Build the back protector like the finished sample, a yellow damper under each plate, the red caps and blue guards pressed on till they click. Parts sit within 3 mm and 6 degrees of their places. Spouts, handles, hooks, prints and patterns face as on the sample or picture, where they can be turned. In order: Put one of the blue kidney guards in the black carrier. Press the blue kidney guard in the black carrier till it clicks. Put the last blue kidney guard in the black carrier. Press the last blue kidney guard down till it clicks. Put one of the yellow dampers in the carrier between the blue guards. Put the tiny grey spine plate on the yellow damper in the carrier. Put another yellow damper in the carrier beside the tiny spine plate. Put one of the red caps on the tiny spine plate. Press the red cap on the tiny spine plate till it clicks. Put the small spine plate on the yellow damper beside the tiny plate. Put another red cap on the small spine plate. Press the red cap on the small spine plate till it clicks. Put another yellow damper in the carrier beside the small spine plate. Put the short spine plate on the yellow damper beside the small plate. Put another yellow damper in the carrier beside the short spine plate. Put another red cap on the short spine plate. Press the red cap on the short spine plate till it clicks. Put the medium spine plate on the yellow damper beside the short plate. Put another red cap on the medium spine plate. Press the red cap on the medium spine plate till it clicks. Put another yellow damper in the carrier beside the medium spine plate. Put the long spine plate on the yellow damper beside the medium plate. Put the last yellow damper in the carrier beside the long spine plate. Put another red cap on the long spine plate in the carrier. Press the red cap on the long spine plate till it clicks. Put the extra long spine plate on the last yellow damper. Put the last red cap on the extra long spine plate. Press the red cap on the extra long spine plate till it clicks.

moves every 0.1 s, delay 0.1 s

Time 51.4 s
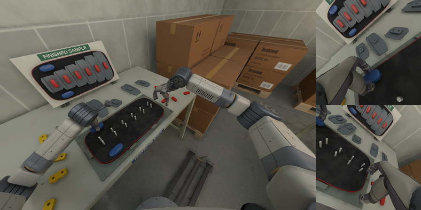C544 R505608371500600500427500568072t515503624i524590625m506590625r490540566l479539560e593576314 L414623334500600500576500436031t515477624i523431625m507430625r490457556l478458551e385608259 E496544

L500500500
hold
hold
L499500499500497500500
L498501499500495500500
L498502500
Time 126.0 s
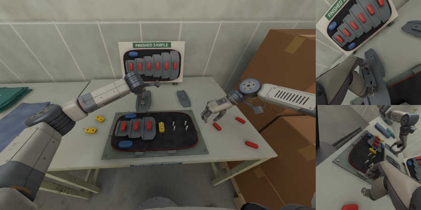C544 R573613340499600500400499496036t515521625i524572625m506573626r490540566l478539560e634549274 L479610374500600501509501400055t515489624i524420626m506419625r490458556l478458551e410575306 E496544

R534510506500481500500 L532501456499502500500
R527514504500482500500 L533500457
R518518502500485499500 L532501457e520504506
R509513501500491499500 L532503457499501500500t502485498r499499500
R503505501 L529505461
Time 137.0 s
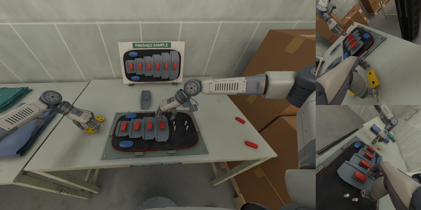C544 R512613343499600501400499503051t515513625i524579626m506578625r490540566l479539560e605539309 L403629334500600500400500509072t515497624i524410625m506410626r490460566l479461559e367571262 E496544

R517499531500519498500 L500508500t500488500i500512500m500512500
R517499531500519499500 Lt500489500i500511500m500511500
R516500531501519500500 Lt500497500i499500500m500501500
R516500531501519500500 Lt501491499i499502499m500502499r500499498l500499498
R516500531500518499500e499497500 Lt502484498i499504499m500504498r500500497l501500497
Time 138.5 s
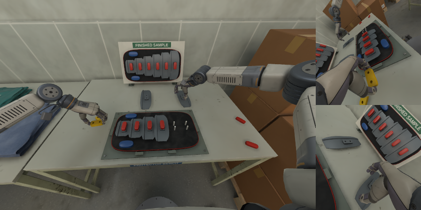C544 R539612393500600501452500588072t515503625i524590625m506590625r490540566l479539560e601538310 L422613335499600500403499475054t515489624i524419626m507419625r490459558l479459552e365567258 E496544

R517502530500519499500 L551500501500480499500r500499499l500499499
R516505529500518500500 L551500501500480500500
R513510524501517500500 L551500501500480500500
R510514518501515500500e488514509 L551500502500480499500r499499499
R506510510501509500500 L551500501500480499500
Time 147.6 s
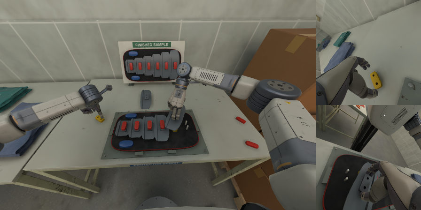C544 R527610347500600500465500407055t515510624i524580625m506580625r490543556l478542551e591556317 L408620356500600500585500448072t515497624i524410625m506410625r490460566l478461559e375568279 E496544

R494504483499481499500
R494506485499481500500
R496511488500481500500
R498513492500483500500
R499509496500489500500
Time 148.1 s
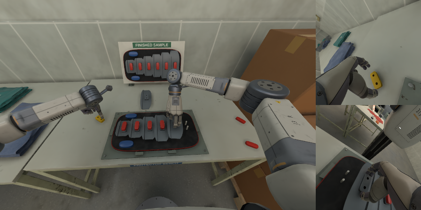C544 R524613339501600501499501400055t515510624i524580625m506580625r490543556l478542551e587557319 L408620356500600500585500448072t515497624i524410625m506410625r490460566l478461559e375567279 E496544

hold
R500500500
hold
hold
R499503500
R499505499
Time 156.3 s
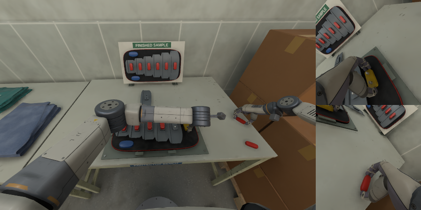C544 R631631355501600501438500579049t515513624i524578625m506577625r490541565l479539558e639558261 L541622340500600500506500400059t515492625i524418625m506417625r490457556l478458551e459573313 E496544

R499480500500501500500t501515498i499491499m500491498r500500497 L473478528t500505500r500501504l501503503
R496468500500502500500l501501498 L466491536t500503500i499495500r500501503l501502506e471490505
R483463498500505500500r500500497l500500498 L462499540r500501506l501501504
R467464495500507500500 L462500540
R456475493500508500500r500501497l500500498 L463500540r500501505l500500502
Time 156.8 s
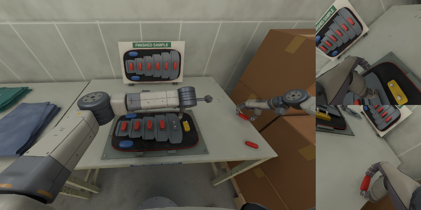C544 R628620354501600500441500581048t515514624i524577625m506577625r490540560l479539554e640556257 L527613355500600500506500400072t515497625i524410625m506410625r490459561l478460556e446567315 E496544

R449486493500508501500 L462500540r500500502
R445495493500509501500 L462500540r500500502l500500502e478497499
R444499492499509500500r499501498l500501499 L463501540l500500502e479495498
R444500492499508501500 L463500540
R444500492500508501500 L462500540
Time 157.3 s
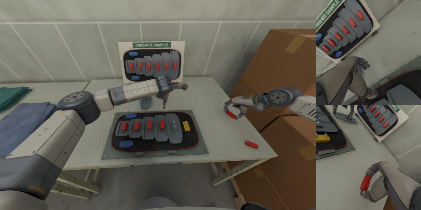C544 R601613350501600500454500589048t515514624i524577625m506577625r490541557l479540552e641555253 L507613377500600500506500400072t515497625i524410625m506410625r490460566l478460558e433566315 E496544

R445501492500509501500t500515498r500501499l500501499 L463500540
R445501492500509501500e494499526 L464501540e495501499
R444500492500509500500 L464501539e499497501
R445499493500509500500 L466504536e502497501
R445501492499508501500 L473508529
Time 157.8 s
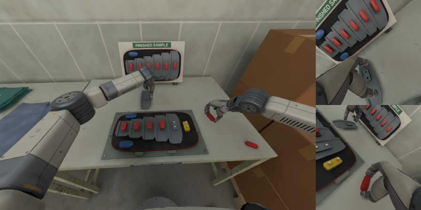C544 R571612346501600501469500595048t515514624i524577625m506577625r490543556l478541551e638555264 L487613398500600499506499400072t515497625i524410625m506410625r490460566l478460559e429565314 E496544

R445501492500508501500 L482512520
R445500492500509500500 L492510509
R444500492500509500500e464502556
R444500492500508500500
R448502493500508500500
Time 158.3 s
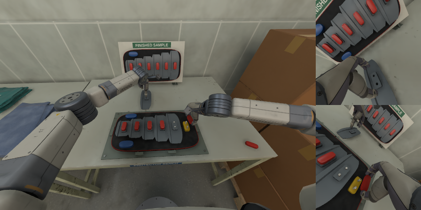C544 R542613341500600500484500599048t515514624i524577625m506577625r490543556l478541551e625557290 L478617407500600500506500400072t515497625i524410625m506410625r490460566l478460559e431566314 E496544

R460507495500507500500
R475511496499505500500 L500500500
R489508498
R497503499500501500500
hold
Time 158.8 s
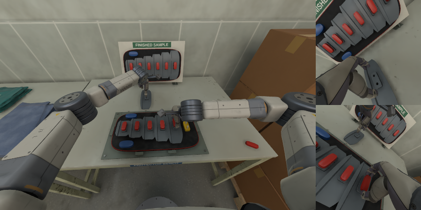C544 R524616338501600500494500600048t515514624i524577625m506577625r490543556l478541551e609560307 L478617407500600500506500400072t515497625i524410625m506410625r490460566l478460559e431566314 E496544

hold
R500503501
R501505502500499501500
R501506502
R501505501
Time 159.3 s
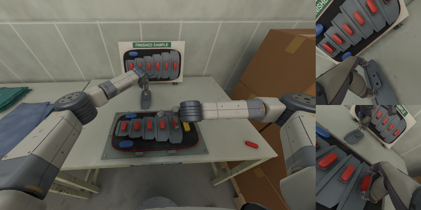C544 R524617339500600500494500600048t515514624i524577625m506577625r490543556l478541551e609561307 L478617407500600500506500400072t515497625i524410625m506410625r490460566l478460559e431566314 E496544

R500506500
R500506500
hold
hold
hold
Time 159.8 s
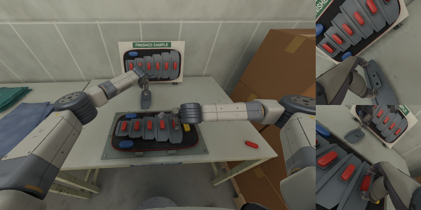C544 R524619339500600500494500600048t515514624i524577625m506577625r490543556l478541551e609563307 L478617407500600500506500400072t515497625i524410625m506410625r490460566l478460559e431566314 E496544

R500500500t500508499i500496499m500496499
R500498500t500501500i500500501m500499500
R500496500t500498500i500502500m500502500
R500493499t500496500i500504500m500504500
R500491497t500494500i500508500m500508500r500499502l500499501
R500490495t500496500r500498506l500498505
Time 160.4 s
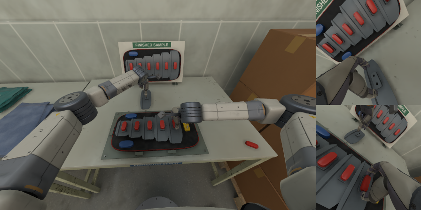C544 R524618339500600500494500600053t515511624i524579626m506579625r490543556l478541551e609562307 L478617407500600500506500400072t515497625i524410625m506410625r490460566l478460559e431566314 E496544

R500491488t500499500m500504500r500499505e501492500
R501494482r500499503
R501499480r500500502l501500502
R501504483r500500502
R500508490r500500502l501500502
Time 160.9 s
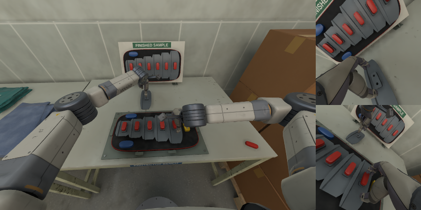C544 R524615332500600500494500600063t515508624i524586626m506585625r490541562l478539556e610560306 L478617407500600500506500400072t515497625i524410625m506410625r490460566l478460559e431567314 E496544

R500511496r500500502
R500513499r500500502l500500502
R500517499i500500499r500500502l500500502
R501521499
R501525499
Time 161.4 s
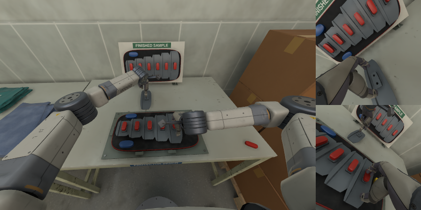C544 R524618330499600504494496600062t515508624i524585625m506585624r490541565l479539559e610563307 L478617407500600500506500400072t515497625i524410625m506410625r490460566l478460559e431567315 E496544

R501525499i500500501m501501502
Rm501502503
Ri500501502m501502504
Rm502503504
R502522499 L500505504
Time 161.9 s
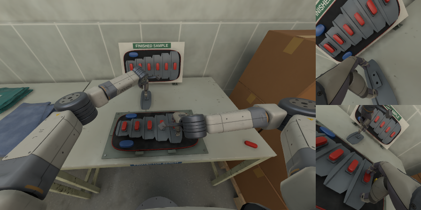C543 R524618331498600508494492599061t515508624i523584624m505583623r490541565l479539559e610565307 L478617407500600501506501400072t515497625i524410625m506410625r490460566l478460559e431567316 E496544

R502512499i500502502m502504504 L500515504
R503501499491499498500t500498500i500504501m502506504e502492500 L500526505
R513492499492495498500i500504500m502506503 L500527504
R525486497495490499500i500502500m501506502 L500521501t500495500i500506500m500506500
R539488493497487500500i500500499m499501499 L501511499t500489500i500512500m500512500
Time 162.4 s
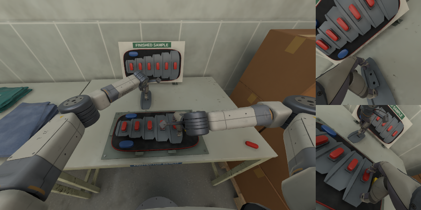C544 R526616329501600502491498600066t515507624i524588626m508589627r490541565l479539559e612561304 L478625407500600500506500400072t515497625i524410625m506410625r490460566l478460559e432570313 E496544

R548494491499486500500m499498498 L501505498i500511500m500512500
R553499492499485501500m499497498 Lt500490500i500510500m500511500
R553500492499485501500 L500503500t500499500i500501500m500501500
R552500492500485500500 Lt501492499i500502499m500502499r500500498l501500499
R552500492500485500500 Lt501486499i499504499m500504499r500500497l501500497
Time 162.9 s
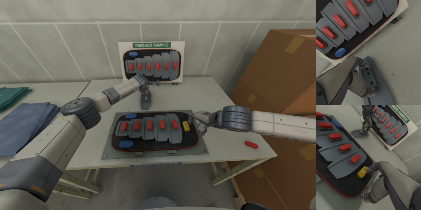C544 R551613325500600500466500594067t515506624i524588625m507588625r490541565l479539559e636557270 L478628407500600501506501400056t515492625i524420626m506420626r490460566l478460559e432572314 E496544

R553501492500485500500 Lt501485499i499506499m500505499
R553501493500484500500e504497442 Lt501484499i499508500m500508499r500500497l501500498
R553501493500484499500e501499451 L500500501r500500497l500500498
R553500492500484499500e499500460 L500495501r500500497l500500498
R552500492500484500500e497501469 L500482500i500508499r500500497l500500498
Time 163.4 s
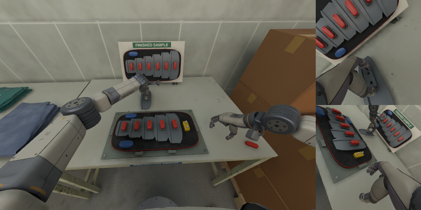C544 R579612321500600500441500581067t515506624i524588625m507587625r490541565l479539559e642554236 L478627407500600500506500400055t515490625i523420626m507420625r490460562l479460556e432572314 E496544

R552501491500484500500e497502478 L502470497
R552501491500485500500e498502485 L511464488r500499497l500499498
R552502491500484499500e498504492 L521464477
R551506492500484499500 L529474468
R547511493500485500500 L535486463r499499499l500499498
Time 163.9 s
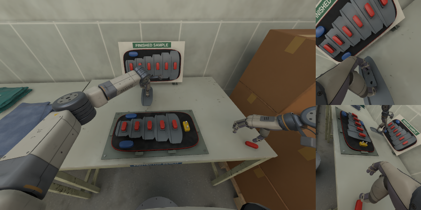C544 R607613317500600500421500562067t515506624i524588625m507587625r490541565l479539559e640556224 L483614402500600500506500400055t515490625i524420625m507420625r491459558l479459553e429566314 E496544

R534516495500488500500 L537496461e503498501
R521518497500491499500 L537499460e507498502
R510513499500495499500 L537500459r500498499e510499502
L537500459e513499502
L537500460e517501502
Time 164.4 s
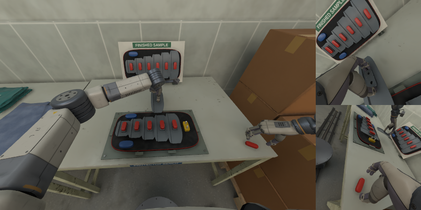C544 R623620314500600501411499545067t515506624i524588625m507587625r490541565l479539559e641556227 L502610381500600501506501400055t515490625i524420625m507420625r490458556l478458551e430564314 E496544

L537500460
L537501460
L537500460
L537500460
L537500460e532498500
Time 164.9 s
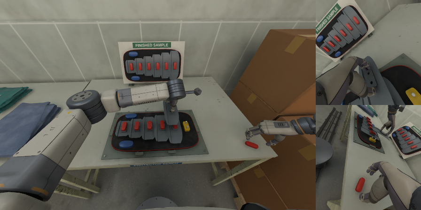C544 R623621314500600500411500545067t515506624i524588625m507587625r490541565l479539559e641556227 L522610360500600501506500400055t515490625i524420625m507420625r490457556l478458551e442566315 E496544

L536502460
L533505463
L525511473499501500500
L514515485
L505511494
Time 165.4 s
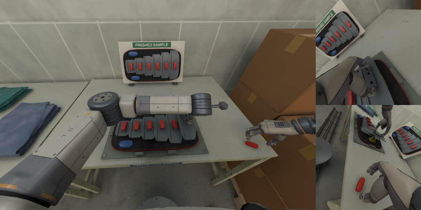C544 R623620314500600501411500545067t515506624i524588625m507587625r490541565l479539559e641556227 L540612341500600500505500400055t515490625i524420625m507420625r490457556l478458551e457567315 E496544

L501504499
hold
L500500500
hold
L500501501
L500502503500499500500
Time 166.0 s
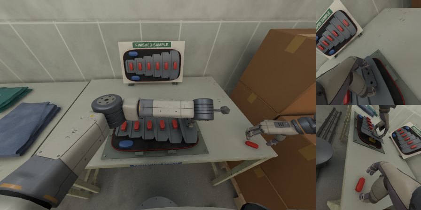C544 R623620314500600501411500545067t515506624i524588625m507587625r490541565l479539559e641556227 L541615339500600500505500400055t515490625i524420625m507420625r490457556l478458551e458569314 E496544

L500503502
L501504501
L501504500
L500505500
L500505500
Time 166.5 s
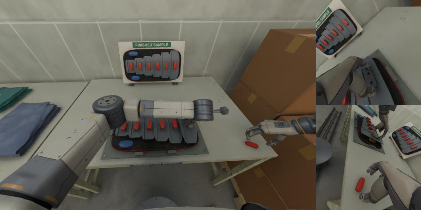C544 R623620314500600501411500545067t515506624i524588625m507587625r490541565l479539559e641556227 L541617340500600500506500400055t515490625i524420625m507420625r490457556l478458551e459570314 E496544

L499505500
hold
L500501500
hold
hold
R500512500 L500505500
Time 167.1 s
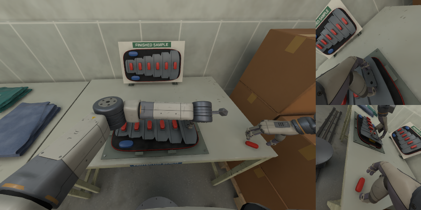C544 R623620314500600501411500545067t515506624i524588625m507587625r490541565l479539559e641556227 L541619340500600500506500400055t515490625i524420625m507420625r490457556l478458551e459571313 E496544

R499524501 L500509500
R499526501 L500509500
R500521500t500506500i500493500m500494500 L500506500t502488499i499506499m499506499
R501513500t500512500i500487500m500488500 L500504500t501496500i500502500m500502500
R500506500t500512500i500487500m500488500 L500500500t500501500i500499500m500499500
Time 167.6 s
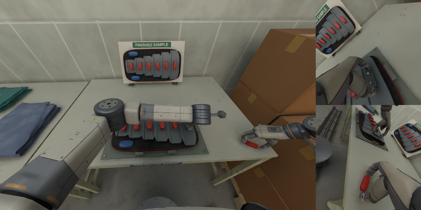C544 R623631314500600500411500545059t515509624i524584625m507584625r490541565l479539559e641556230 L541622340500600500506500400055t515490625i524420625m506420625r490457556l478458551e459573313 E496544

R500503500t500511500i500489500m500489500 L500489500t499503500i500497500m500496500
Rt501502500i499500500m499500500 L497478500500501500500t500505500i500495500m500495500e497486503
R501503499499500500500t501508499i499499500m499499499r500500499l500500499 L481475500500503500500t500506500i500492500m500492500r500502504l500501503e479484506
R501502499t501514498i499496499m500496498r500500497l501500497 L463479500500504501500t500503500m500494500r500501503e459487507
R500500499t501515498i500493499m500494498 L450486500500505500500i500497500r500502506l501502506
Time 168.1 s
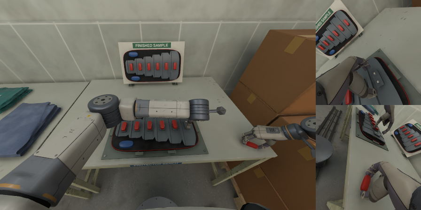C544 R623631315500600500411500545050t515514624i524578626m506578625r490541565l479539559e641556231 L536615340500600500503500400069t515496625i524412625m507412625r490458558l478459552e455569315 E496544

R499495500t501515498i500491499m500492498r500500497l501501497 L445492500500505500500t500499500r500500504l500501503
R499481500500502500500i499491499r500500497 L444496500500505500500r500500504
R496468501500506500500m500492499l500500498 L445496499499505500500r500500502l500500502e441496490
R483463504500511500500r500500497l500500498e498499486 L444495499499505501500r500500502e440494486
R468464509500515500500 L445495499500505501500r500500502e442493482
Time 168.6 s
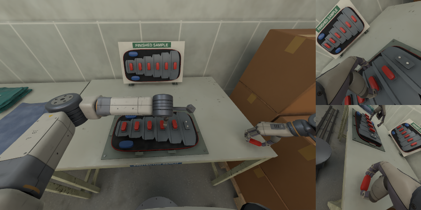C544 R621622315500600500414500550048t515514624i524577625m506577625r490541560l479540555e641556228 L507611340500600500494500400070t515496625i524411625m507410625r490459564l478461557e424567313 E496544

R456475514500518500500r500501497l500501498 L445496500500505500500l501500502e444494477
R450486516500519500500 L447496501500505500500r500501501
R446495517500518500500 L456497500499504500500
R446498517500518500500r499501499l500501499 L468498499499503500500
R445500517500518501500 L483499500
